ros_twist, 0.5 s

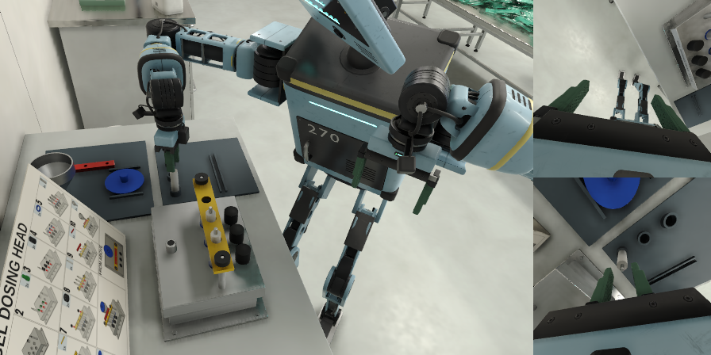R 352 -369 922, 1 0 -100, -90 -43 -1, 33. L 361 176 1122, -1 0 -100, 0 -100 0, 110. Base. Camera 964 227 1612, -67 -34 -65, -51 85 8

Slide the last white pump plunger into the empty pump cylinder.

right_twist: {linear: {x: 0.000, y: 0.001, z: -0.061}, angular: {x: 0.00, y: 0.00, z: 0.00}}
right_gripper: {position: 0.033}
left_twist: {linear: {x: 0.000, y: 0.000, z: 0.000}, angular: {x: 0.00, y: 0.00, z: 0.00}}
left_gripper: {position: 0.110}
cmd_vel: {linear: {x: 0.000, y: 0.000}, angular: {z: 0.000}}
